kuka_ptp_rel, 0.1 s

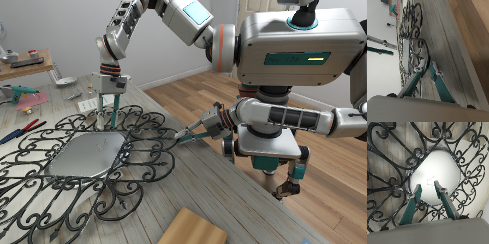R joints 38 132 -37 113 124 -50 133, 487 -671 113, 32 -18 -93, 83 -42 37, 40. L joints 94 -16 -90 82 -137 40 -82, 444 -409 31, 4 -87 -50, 0 50 -87, 17. Torso joints 126. Camera 962 -273 479, -80 -19 -57, -19 98 -6

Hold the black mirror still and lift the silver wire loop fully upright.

R: PTP_REL {A1 -1.80, A2 -0.95, A3 2.88, A4 -0.54, A5 1.88, A6 -2.62, A7 -1.85}
L: PTP_REL {A1 0.96, A2 2.23, A3 0.61, A4 3.56, A5 -0.50, A6 1.41, A7 0.93}
